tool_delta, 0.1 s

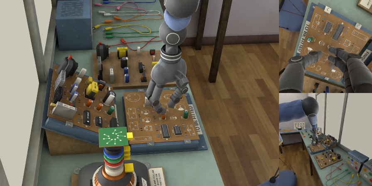R 104 753 858, 0 100 0, -89 0 -46, 17, tips 0 -21 177, 15 19 177, -15 19 178. Base. Camera 1591, 2 64 77, 100 -3 0

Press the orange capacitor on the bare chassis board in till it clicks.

R500502509500500500501t500501500i500501501m500500500 B500500500
